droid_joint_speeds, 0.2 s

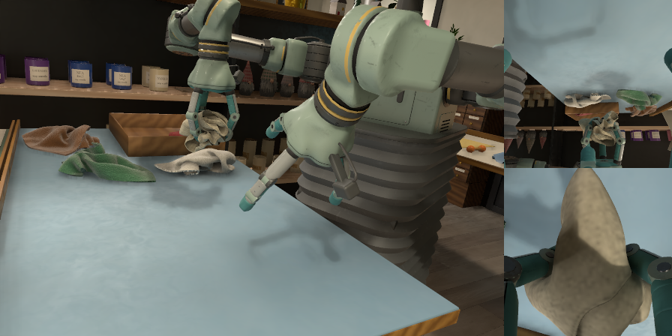R joints 97 43 -84 110 -123 121 140, 459 -203 150, 0 0 -100, 40 92 0, 35, tips 0 -28 147, 22 12 147, -21 12 146. L joints 92 25 -88 63 -84 104 7, 555 66 152, -30 -57 -77, 94 -6 -32, 142, tips 0 82 147, 71 -41 147, -71 -41 147. Torso joints 285. Base. Camera 1013 367 320, -75 -60 -28, -65 76 10

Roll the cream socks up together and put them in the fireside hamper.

[0.00, 0.00, 0.00, 0.00, 0.00, 0.00, 0.00, 0.77, 0.000, 0.000, 0.000, 0.000, 0.000, 0.000, 0.000, 0.000, 0.000, 0.00, 0.00, 0.00, 0.00, 0.00, 0.00, 0.00, 0.00, 0.000, 0.000, 0.000, 0.000, 0.000, 0.000, 0.000, 0.000, 0.000, 0.000, -0.012, -0.019, -0.04]
